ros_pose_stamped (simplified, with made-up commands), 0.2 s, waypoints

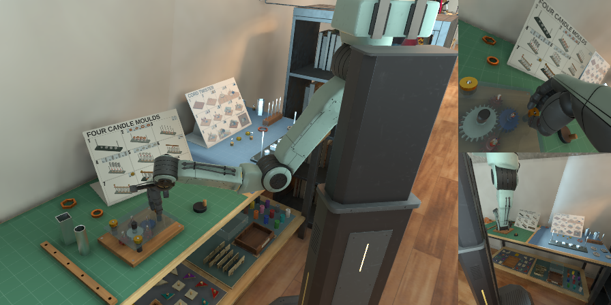R 142 609 75, 0 1 -100, 98 21 1, 14, tips 15 40 147, 32 69 148, 8 77 150, -13 51 67. Base. Camera -835 509 821, 87 -13 -47, -14 -99 3
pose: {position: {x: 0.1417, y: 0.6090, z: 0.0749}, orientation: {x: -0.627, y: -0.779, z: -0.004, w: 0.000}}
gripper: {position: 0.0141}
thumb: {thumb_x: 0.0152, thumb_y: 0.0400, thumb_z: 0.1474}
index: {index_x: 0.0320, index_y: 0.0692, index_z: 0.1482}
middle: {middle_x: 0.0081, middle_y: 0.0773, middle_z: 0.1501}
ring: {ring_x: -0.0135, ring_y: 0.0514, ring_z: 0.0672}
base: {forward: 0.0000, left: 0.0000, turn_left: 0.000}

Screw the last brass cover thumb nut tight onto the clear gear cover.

pose: {position: {x: 0.1432, y: 0.6056, z: 0.0766}, orientation: {x: -0.634, y: -0.773, z: -0.002, w: -0.001}}
gripper: {position: 0.0001}
thumb: {thumb_x: 0.0234, thumb_y: 0.0589, thumb_z: 0.1415}
index: {index_x: 0.0291, index_y: 0.0622, index_z: 0.1453}
middle: {middle_x: 0.0077, middle_y: 0.0653, middle_z: 0.1451}
ring: {ring_x: -0.0135, ring_y: 0.0514, ring_z: 0.0671}
